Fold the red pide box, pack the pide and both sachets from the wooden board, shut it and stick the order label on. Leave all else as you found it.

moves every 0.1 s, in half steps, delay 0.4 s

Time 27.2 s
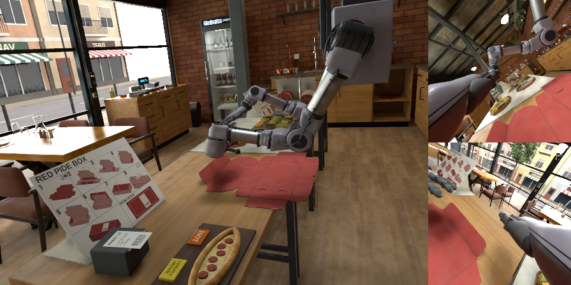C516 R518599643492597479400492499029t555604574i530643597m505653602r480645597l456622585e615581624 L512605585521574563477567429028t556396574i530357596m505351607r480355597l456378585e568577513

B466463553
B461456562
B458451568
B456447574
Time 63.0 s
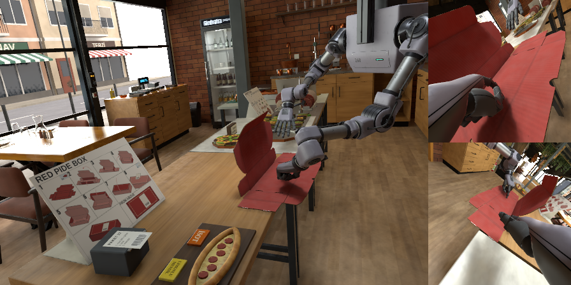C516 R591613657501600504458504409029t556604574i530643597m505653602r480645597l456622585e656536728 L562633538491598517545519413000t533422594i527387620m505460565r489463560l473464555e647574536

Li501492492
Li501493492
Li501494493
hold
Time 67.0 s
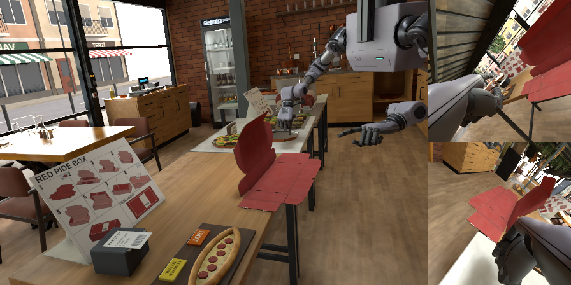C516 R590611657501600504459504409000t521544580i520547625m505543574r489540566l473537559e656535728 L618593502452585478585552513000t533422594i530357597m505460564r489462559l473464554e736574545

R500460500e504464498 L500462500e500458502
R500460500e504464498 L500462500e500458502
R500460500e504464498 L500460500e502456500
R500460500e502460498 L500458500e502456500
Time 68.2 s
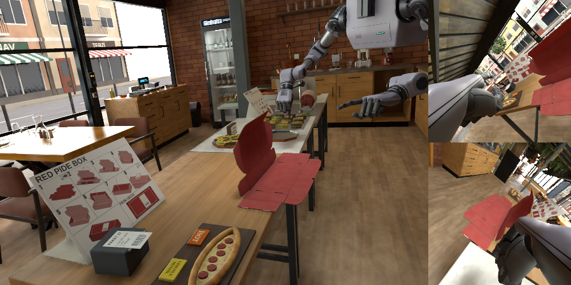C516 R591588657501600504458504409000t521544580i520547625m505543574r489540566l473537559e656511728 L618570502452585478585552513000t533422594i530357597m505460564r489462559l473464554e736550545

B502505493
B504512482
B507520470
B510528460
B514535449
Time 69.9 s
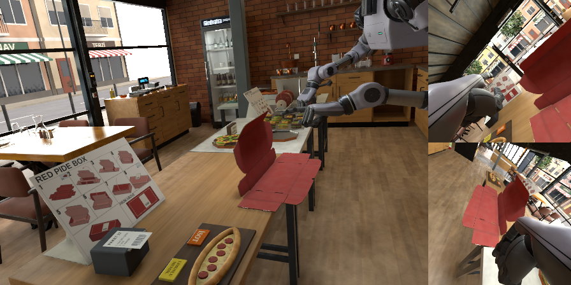C516 R616588646502600503420504440000t521544580i520547625m505543574r489540566l473537559e708511677 L565570497447585504580551470000t533422594i530357597m505460564r489462559l473464554e689550478

B513532452
B509525463
B506517474
B503510485
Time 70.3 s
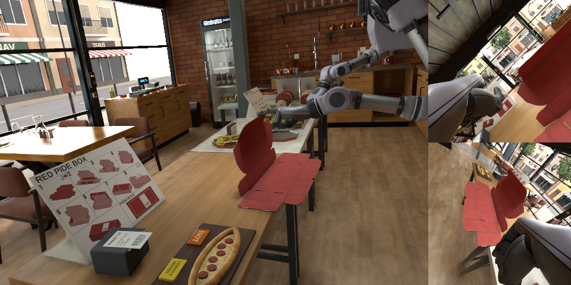C516 R625588638503600502409503458000t521544580i520547625m505543574r489540566l473537559e721511649 L544570503449585514573551454000t533422594i530357597m505460564r489462559l473464554e662550458

hold
hold
hold
R500500500
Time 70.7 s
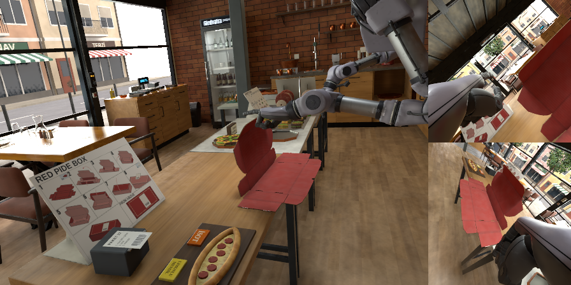C516 R629588633503600502405504469000t521544580i520547625m505543574r489540566l473537559e726511633 L533570508451585520567551446000t533422594i530357597m505460564r489462559l473464554e644550450

hold
hold
E501500
E516500
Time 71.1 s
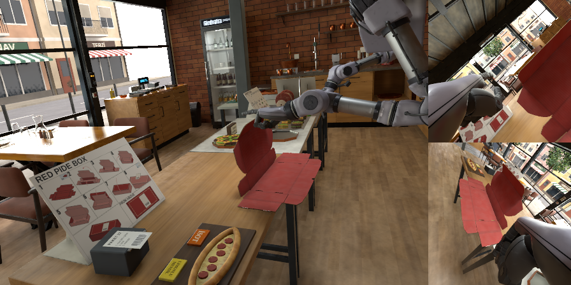C516 R629588633503600502405504470000t521544580i520547625m505543574r489540566l473537559e726511632 L533570509451585521566552446000t533422594i530357597m505460564r489462559l473464554e643550449

E545500
E580499
E610499
E625499
E622499
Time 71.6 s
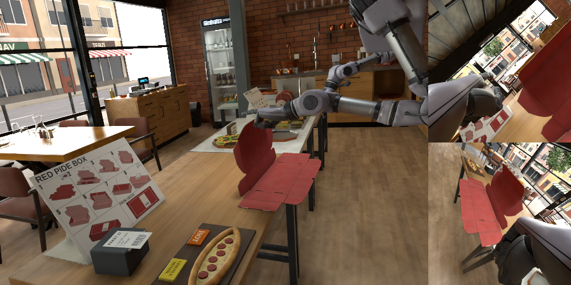C516 R629588633503600502405504470000t521544580i520547625m505543574r489540566l473537559e726511632 L532570509451585521566552446000t533422594i530357597m505460564r489462559l473464554e643550449

E601499
E566499
hold
hold
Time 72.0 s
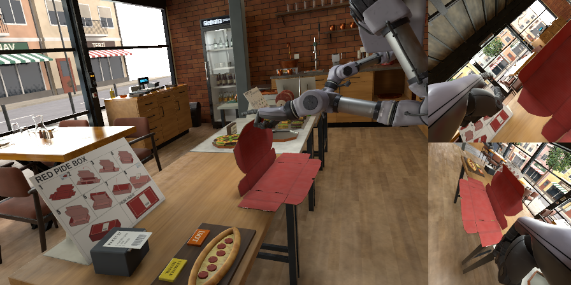C516 R629588633503600502405504470000t521544580i520547625m505543574r489540566l473537559e726511632 L532570509451585521566552446000t533422594i530357597m505460564r489462559l473464554e643550449

hold
hold
hold
hold
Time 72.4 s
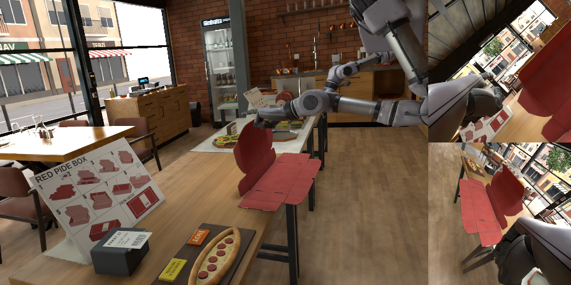C516 R629588633503600502405504470000t521544580i520547625m505543574r489540566l473537559e726511632 L532570509451585521566552446000t533422594i530357597m505460564r489462559l473464554e643550449

R477510481496494504500 L524526499502506492500
R452520460494486508500 L546550500503514484500
R433524441491480512500 L560566493503518480500
R430524443491478512500 L562568497503520480500
R428524445490478510500 L568574503505520478500
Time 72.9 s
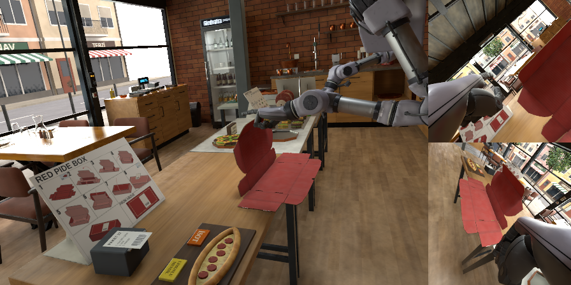C516 R629588633503600502405504469000t521544580i520547625m505543574r489540566l473537559e726511632 L533570509452585521566551446000t533422594i530357597m505460564r489462559l473464554e643550449

R427526441490478510500 L568574501505520476500
R425526439491478512500 L568574497503520476500
R430526443491480512500 L566574499503520478500
R430526445491480512500 L568576499505520476500
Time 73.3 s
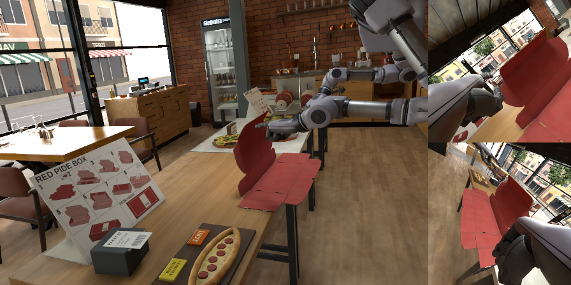C516 R616593621495600496410494457000t521544580i520547625m505543574r489540566l473537559e716540610 L546584509467590528566544438000t533422594i530357597m505460564r489462559l473464554e648545443

R430526445490480510500 L566574501505522476500
R428526443491480512500 L568574501505522476500
R427526441491478512500 L568574501505522476500
R432526443491478512500 L566574499505520476500
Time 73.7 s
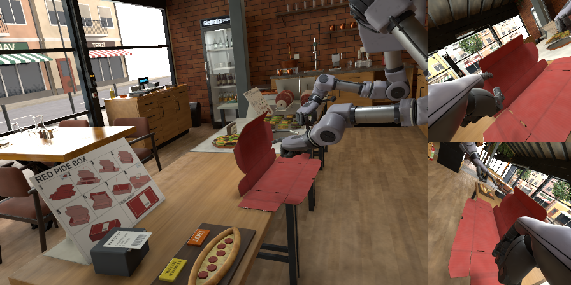C516 R600598609488598487419483444000t521544580i520547625m505543574r489540566l473537559e695556591 L560599509485593533563535431000t533422594i530357597m505460564r489462559l473464554e650541438

R430526445491480512500 L566574501503520478500
R428526445490480510500 L566574501503520478500
R428528443490478510500 L570576503505520476500
R430526443491480512500 L564574501505520476500
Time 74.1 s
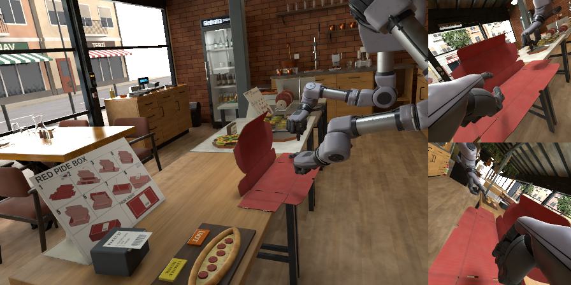C516 R585604596482596478430472434000t521544580i520547625m505543574r489540566l473537559e676561580 L575615509506593537557527423000t533422594i530357597m505460564r489462559l473464554e648541436

R430526445491480512500 L566576501505520476500
R450528460492486508500 L552564506507514474500
R475528483 L531548513511504474500
R498530498500500502500 L517536515513496471500
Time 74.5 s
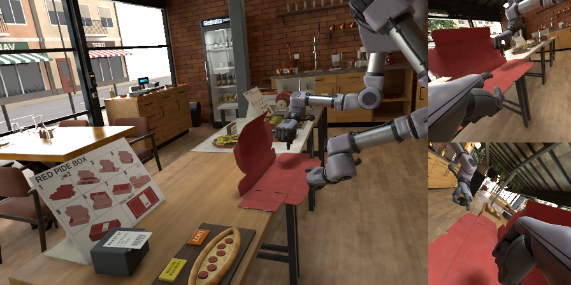C516 R570609584478592469444462427000t521544580i520547625m505543574r489540566l473537559e659561574 L590630510525589538550521416000t533422594i530357597m505460564r489462559l473464554e645544439

R502532502 L515534513515494471500
R502532500 L511534516515494471500
R498532500 L507532516515494471500
R500536502 L501524522513494473500
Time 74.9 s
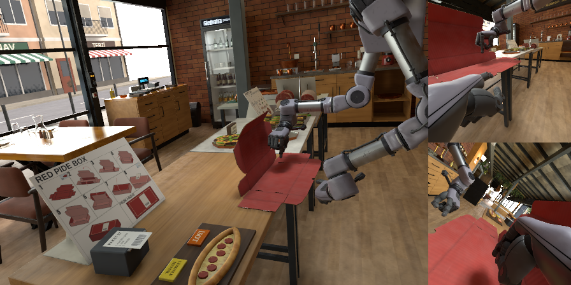C516 R561615577477590463452456424000t521544580i520547625m505543574r489540566l473537559e647558575 L599642512543581541548518414000t533422594i530357597m505460564r489462559l473464554e640550445

R500542502 L491512528509496480500
R502546502 L485506533507498486500
R502542502 L485500529506498490500
R506538502 L487498521504498494500
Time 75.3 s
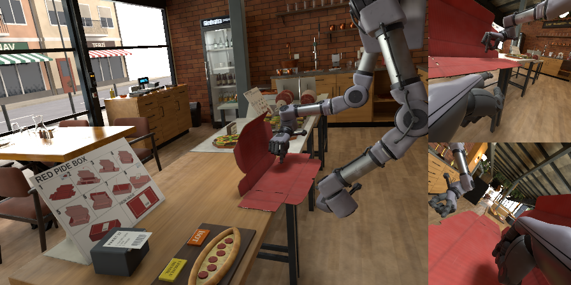C516 R561622577476590463452456424000t521544580i520547625m505543574r489540566l473537559e645558577 L602648515556565551555516418000t533422594i530357597m505460564r489462559l473464554e630555452

R508530502 L493496514502500498500
R510524502 L496498508
R508524498
R506524496502500498500 L498498498
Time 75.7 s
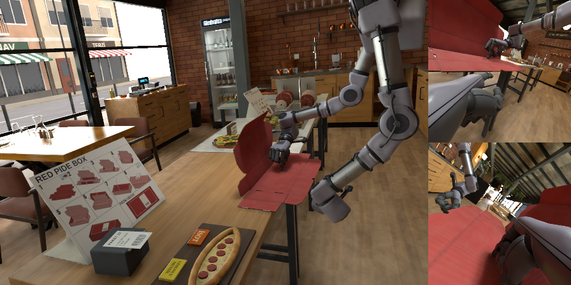C516 R562631577476590463452456424000t521544580i520547625m505543574r489540566l473537559e642557581 L599648522561557556559515421000t533422594i530357597m505460564r489462559l473464554e622558458

Ri500496499 Li500499499
R506522494i500495498
Ri499494498 Li500498498
hold
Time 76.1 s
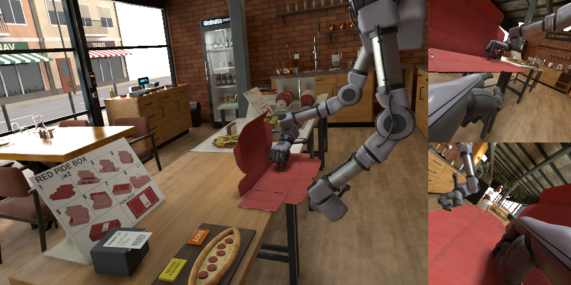C516 R562632578476589462452455425000t521544580i521551626m505543574r489540566l473537559e641556583 L599648523561556556559515420000t533422594i530357597m505460564r489462559l473464554e621559460

Ri499492497
Ri499492497 L502484494
Ri499491497 L502462492i500501500
R510524494 L496452492498500506500
R514526489i499490496 L488454499497500514500
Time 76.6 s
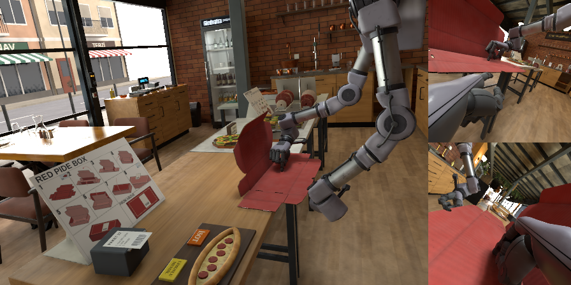C516 R562632578476589461452455425000t521544580i521551626m505543574r489540566l473537559e641556583 L598648523561556556559515421000t533422594i530356596m505460564r489462559l473464554e621559460

R518526491i499492497 L478456503493502522500i501495494
L474458503487502527500i501492490
R520526493 L472462503481502529500i501491489
L472466503479502531500i501491490
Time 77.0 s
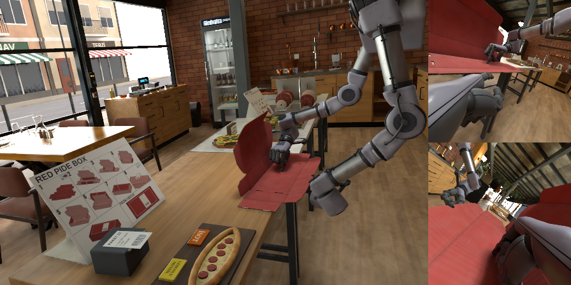C516 R562632578476589461452454425000t521544580i521549625m505543574r489540566l473537559e641556583 L598643522561558555558515420000t533422594i530360600m505460564r489462559l473464554e627557455

L472470505479504533500i501493492
L472474505479504533500
L470474505481508531500i501491488
L468478503481512529500
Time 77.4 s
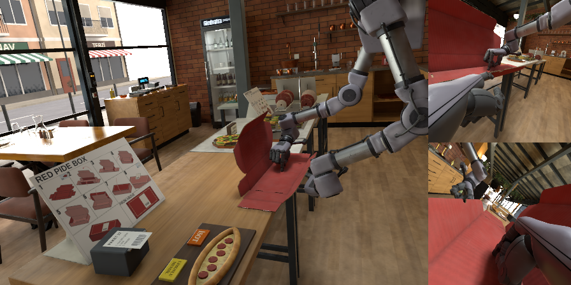C516 R562631578475589462452454425000t521544580i520548625m505543574r489540566l473537559e642557582 L593635523551572547554515417000t533422594i530359599m505460564r489462559l473464554e635554452

L464480502479514527500
L464480504479514527500i501490487
L462480504479516525500
L462482502479518523500i501491487
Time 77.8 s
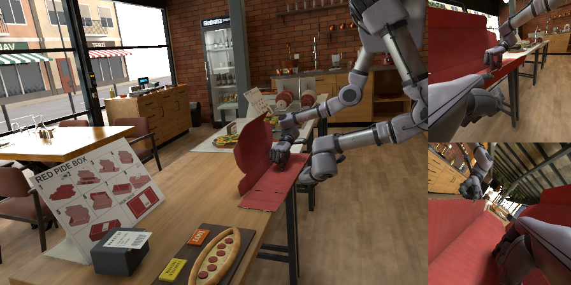C516 R562631578475589462452455425000t521544580i520548625m505543574r489540566l473537559e642557582 L586631523535588532548513413000t533422594i530360601m505460564r489462559l473464554e643552455

L460484502479520521500i501494491
L460488504479522519500
L458488504481524519500i500497495
Ri499493497 L458488504481524519500
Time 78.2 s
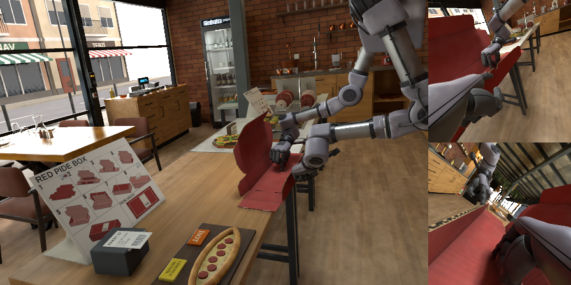C516 R562631578475589462452455425000t521544580i520548625m505543574r489540566l473537559e642557582 L579627522521597515535507407000t533422594i531355595m505460564r489462559l473464554e644554462

L458490506479526513500
L458492510478528507500i500498496
Ri500495498 L458494512478528501500
L458494512478528499500i500498497
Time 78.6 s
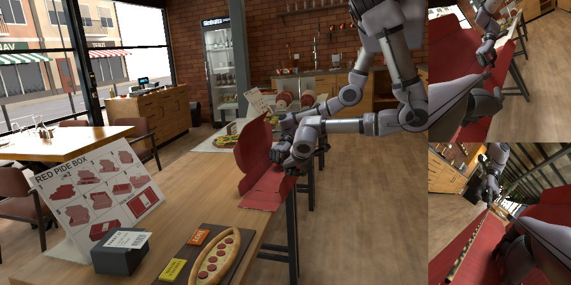C516 R562631578475589462452455425000t521544580i520548625m505543574r489540566l473537559e642557582 L569624522508600499519497402001t533422594i531352591m505460564r489462559l473464554e641557471

L458500512480526499500i500498496
Ri500496498 L459508514484524501500
Ri500497499 L467520513488516501500i500500499
L474528511
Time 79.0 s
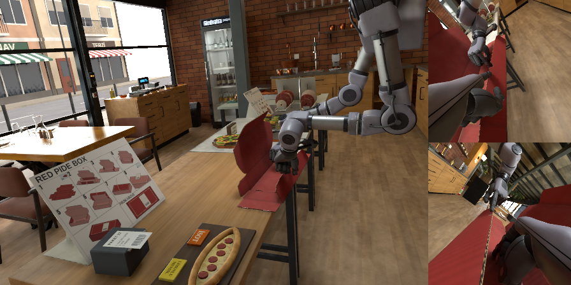C516 R562631577475589462452454425000t521544580i520547624m505543574r489540566l473537559e642557582 L560622523499599484499484401001t533422594i531351590m505460564r489462559l473464554e632559480

Ri500498499 L484528507i500500501
L490524502i500501502
Ri500498499 L494518504i499505507
Li499509514
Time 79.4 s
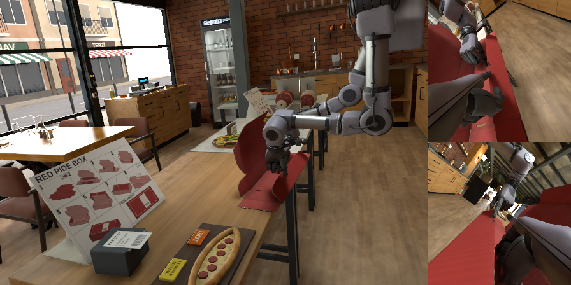C516 R562631577475589462452455425000t521544580i520547625m505543574r489540566l473537559e642557582 L551623526494596474481474405002t533422594i531350588m505460564r489462559l473464554e621561488

Ri500500499
Li499509513
Ri500501500 Li499510513
Li499510513
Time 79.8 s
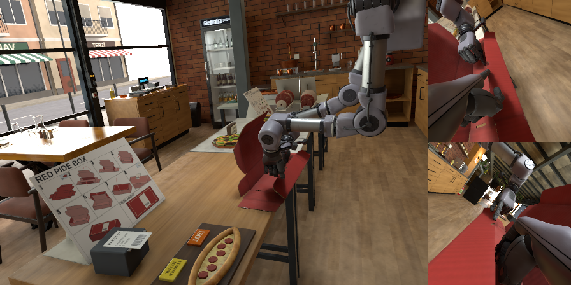C516 R562631577475589462452455425000t521544580i520547624m505543574r489540566l473537559e642557582 L549625526495597477478476406003t533422594i532348583m505460564r489462559l473464554e617561488

Li499508511
Li499506508
Ri500501500 Li499504506
Li499504505
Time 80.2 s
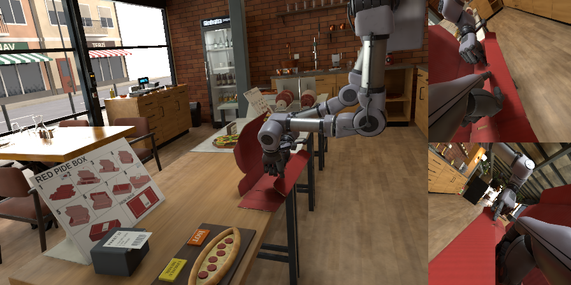C516 R562632578475589462452455425000t521544580i521548625m505543574r489540566l473537559e642557582 L549625527495597478477477405001t533422594i531351590m505460564r489462559l473464554e617561488

Li500503504
hold
Ri500501500 Li500502504
Li500502503
Ri500502500 Li500503504
Li499508510
Li499510513
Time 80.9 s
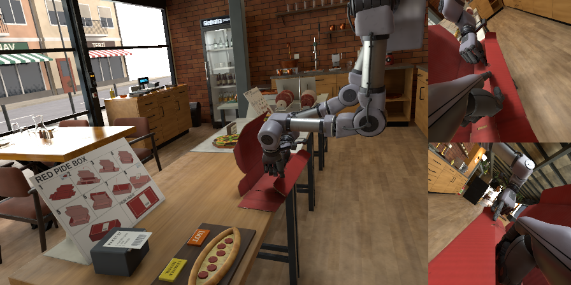C516 R562632578475589462452455425000t521544580i521549625m505543574r489540566l473537559e642557582 L549625527495597478478477405001t533422594i531351589m505460564r489462559l473464554e617561487

hold
Ri500502500 L506506494492490502500i499510513
L516496489492488502500i499510513
L527490481494482500500i499511512
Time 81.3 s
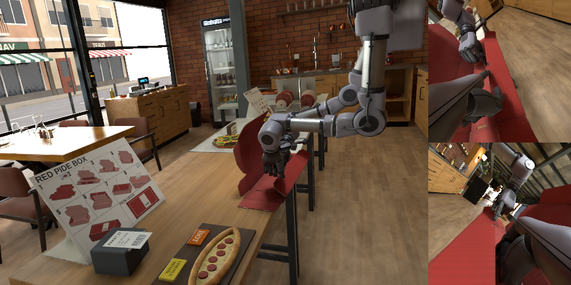C516 R562632578475589462452455425000t521544580i521549625m505543574r489540566l473537559e642557582 L549625527495597477478477405002t533422594i531350587m505460564r489462559l473464554e617561488

L537490476500476500500i499511512
L545498470506472500500i499511512
L549504472512468499500i499506507
L549506474514468497500i500502503
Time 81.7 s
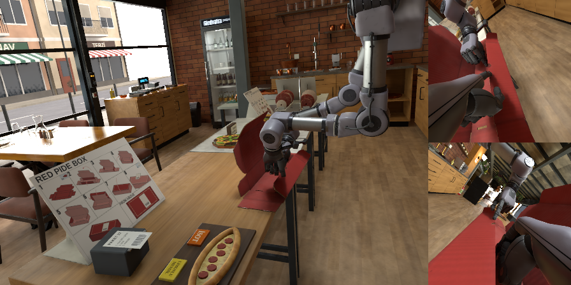C516 R562632578475589462452455425000t521544580i521551626m505543574r489540566l473537559e642557582 L551623527495597478481477405000t533422594i531354593m505460564r489462559l473464554e619561487

L549506474514468497500i501496496
L549508472512470499500i501491489
L549506472512472501500
L547504474510474502500i501493490
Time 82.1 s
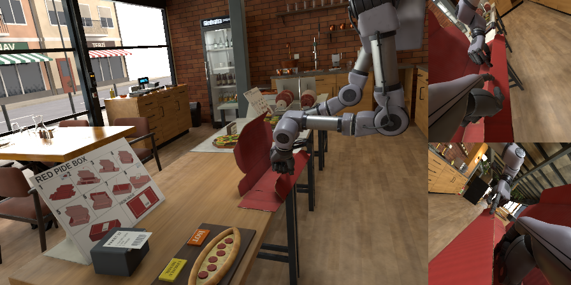C516 R562632578475589462452455425000t521544580i521550625m505543574r489540566l473537559e642557582 L559622523499599485500485401000t533422594i530363603m505460564r489462559l473464554e629560480

L541500476508480502500i501494492
Ri500501500 L535498477506484502500i500498498
L533494475504488500500i500503505
L531488473502492500500i499506508
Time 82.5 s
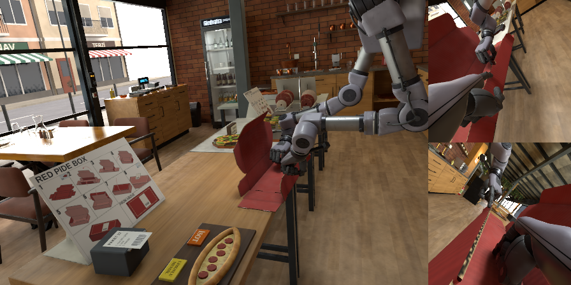C516 R562632578475589462452455425000t521544580i521550625m505543574r489540566l473537559e642557582 L568622518501600494520494402000t533422594i531355594m505460564r489462559l473464554e642556471

L525480473500494500500
L517484477
hold
hold
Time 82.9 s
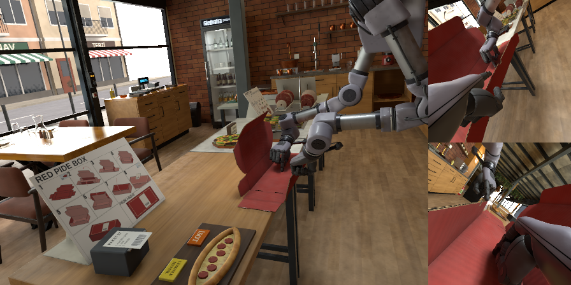C516 R562632578475589462452455425000t521544580i521550625m505543574r489540566l473537559e642557582 L575621515501600498531498405000t533422594i531353593m505460564r489462559l473464554e651551465

L504500496
hold
R516526489 L493506468496502498500
L477514433492506496500
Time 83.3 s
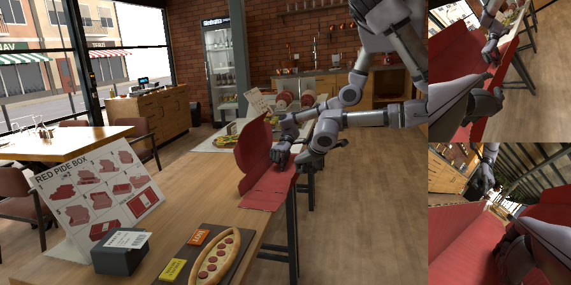C516 R562632578475589462452455425000t521544580i521550625m505543574r489540566l473537559e642557582 L577618512500600498533498406000t533422594i530356597m505460564r489462559l473464554e655548462

R514526489 L464518403488508497500
R512528490i500499499 L462518400486508497500
L462518402486508497500
R512530492 L462518402486510495500
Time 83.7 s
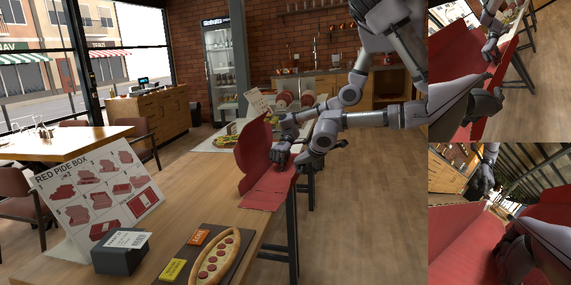C516 R562632578475589462452455425000t521544580i521551626m505543574r489540566l473537559e642557582 L575619508501600497532496405000t533422594i530356596m505460564r489462559l473464554e654548459

R510530492 L462524416488508497500
L465532441492506498500
L467536475494504498500
L464530504
